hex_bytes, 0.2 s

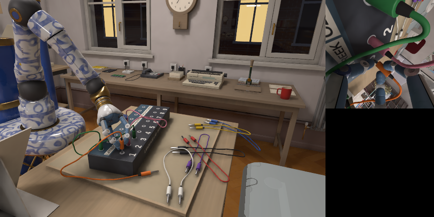R -140 373 635, 45 60 -66, 37 -80 -47, 18, tips 0 -21 147, 12 9 146, -12 9 146. Base. Camera 478, 0 36 93, 100 -1 0

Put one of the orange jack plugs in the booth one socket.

8038337D3800800800FB6800800800800800800800800800800800800
